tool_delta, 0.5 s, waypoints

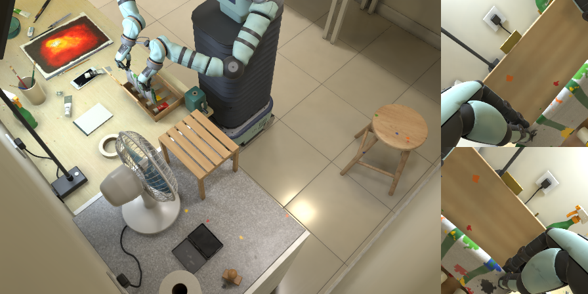R -426 1250 1132, 0 100 0, -74 0 -68, 0, tips 13 32 105, 19 41 105, 3 39 106. L -323 1250 1021, 1 100 0, 74 -1 68, 0, tips 12 -32 106, 18 -41 105, 4 -39 106. Base. Camera 2171, -1 86 50, 100 1 0

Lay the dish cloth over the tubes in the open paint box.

R500453585499500500500t504530485i496482490m501489493 L500546585500500500500t504467484i497519490m500510494 B500500500
